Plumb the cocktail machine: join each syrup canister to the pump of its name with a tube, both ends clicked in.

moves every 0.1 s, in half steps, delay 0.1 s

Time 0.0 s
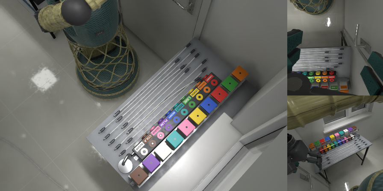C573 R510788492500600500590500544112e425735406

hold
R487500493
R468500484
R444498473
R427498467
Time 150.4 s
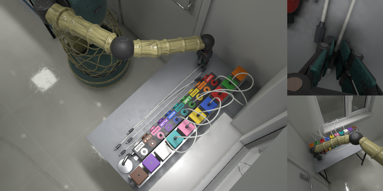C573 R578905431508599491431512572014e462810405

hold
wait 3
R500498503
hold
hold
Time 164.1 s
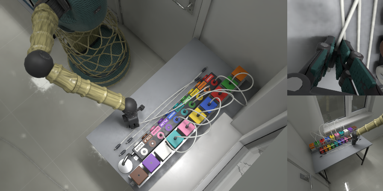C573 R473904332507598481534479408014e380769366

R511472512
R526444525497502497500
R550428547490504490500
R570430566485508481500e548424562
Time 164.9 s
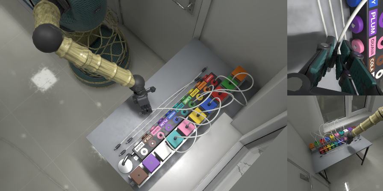C573 R496883353527588462518456412014e399745390

R572468564482506470500e530488529
R580468567484508466500e513512496
R589466570487506460500e513528479
R595462578490506457500e518538472
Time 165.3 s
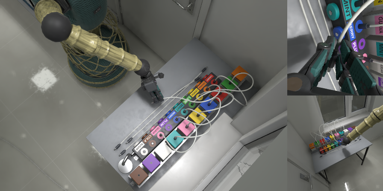C573 R516875369547572450499443418014e405746393

R598462581491506456500
R598466575494506456500
R600470574498506455500
R601470575500506453500
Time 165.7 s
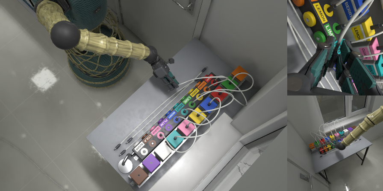C573 R534869384563556446480444420014e413756389

R601470575501506455500
R601474572505508456500e575560506
R604474569508508456500e580562515
R606476568508510456500e583564524
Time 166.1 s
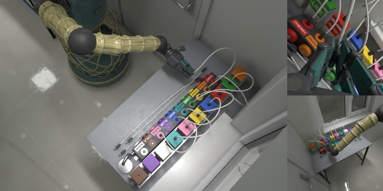C573 R556863400574536443460457419014e429768390

R607478564508510456500e587570531
R610480561510510458500e588574538
R612480554511512459500e588576546
R616482544511514459500e589584553
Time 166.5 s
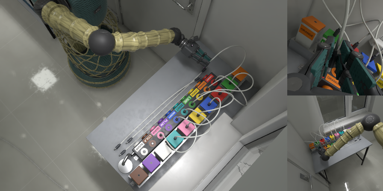C573 R583858415577515438441481421014e447783399

R618486529511514462500e583586556
R619494500509512466500e573586554
R614498469506508475500e558580547
R599502442e540566534
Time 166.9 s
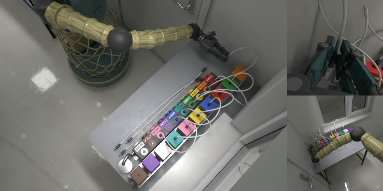C573 R605856416575503434434499425014e463800411

R581502429e528550523
R563500435500500500500
R544500450
R522502474
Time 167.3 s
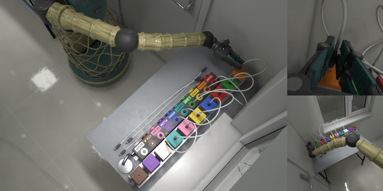C573 R620856404575502433433500425014e468810415

hold
R497500494
hold
hold
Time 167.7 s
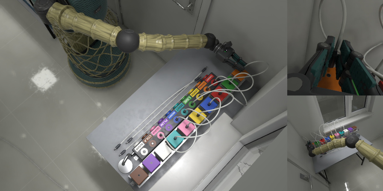C573 R620856403575502433433500425014e468810415

hold
R499500499
R500502497
hold
R500500500
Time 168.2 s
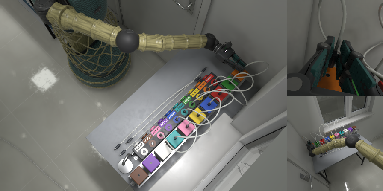C573 R621857402574502433433500426014e469811415

hold
hold
R499504499
R499512499
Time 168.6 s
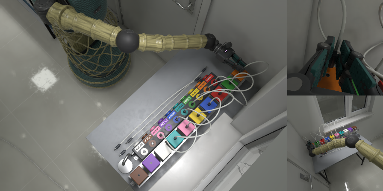C573 R620857403574502433433500426014e468811415

R499516499
R500518500
R500518500503500500500
R500522500
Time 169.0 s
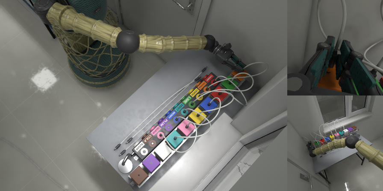C573 R620860402574502433433500426014e469813415

R500526500503500503500
R500534500
R500534500504500504500
R501542499505500506500
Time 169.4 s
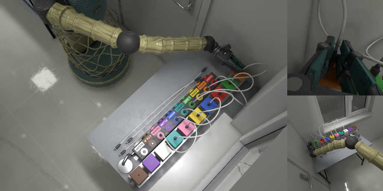C573 R620863402574502433433501426014e469815415

R501540499
hold
R500522500503500506500
R500504500500500503500
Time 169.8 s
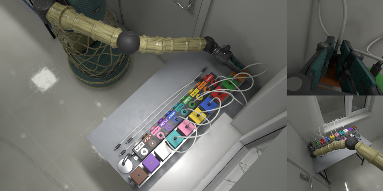C573 R620864402574502433433501426014e469816416

R500496500501500501500
hold
hold
R499496501500500500510
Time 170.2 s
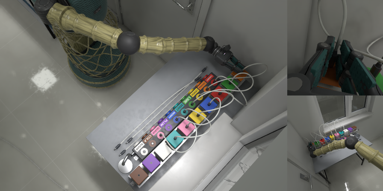C573 R620864402574503433433500426014e469815415

R499496501500500500508
hold
hold
hold
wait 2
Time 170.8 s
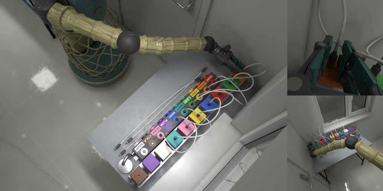C573 R620863402574502433433500426022e469815415

hold
hold
R499500501
R493500507
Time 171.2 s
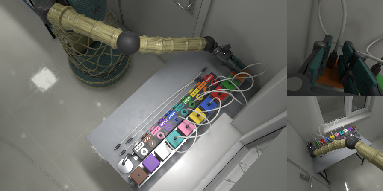C573 R620863402574503433433500426022e469815415

R477498522
R456496538
R436496558
R419496566498500504500e474446478
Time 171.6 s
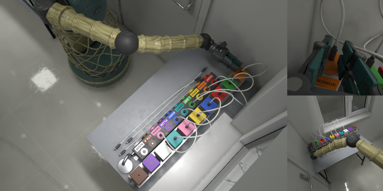C573 R611863410575503433433500425022e466809412

R404502558495498515500e465434472
R389504536491494525500e453424462
R380506501491492534500e436416450
R378508470490494539500e424414446
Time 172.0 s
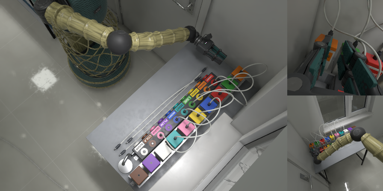C573 R589864418576511436438486423022e456793403

R380510449490494542500e417418444
R386512440492492544500e412424448
R389512432493492542500e409426454
R389512429495492544500
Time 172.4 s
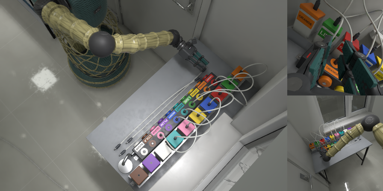C573 R564867405574530439450463421022e438777392

R392510426496492542500
R395512423497492544500
R395514421500490544500
R396514419502490542500e411438488
